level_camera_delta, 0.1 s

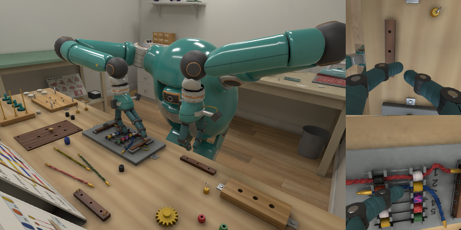R -155 399 709, 11 99 -9, 78 -14 -60, 84, tips 0 -8 143, 12 82 143, -12 103 128. L 67 341 540, 4 100 6, -61 7 -79, 48, tips 0 9 145, 12 -9 146, -12 -103 128. Base. Camera 434, 2 42 91, 100 -4 0

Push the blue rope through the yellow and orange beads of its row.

R503491497500500500502t500499501i500500500m500500500 L500500500500500500501t500500500i500500500m500500500 B500500500
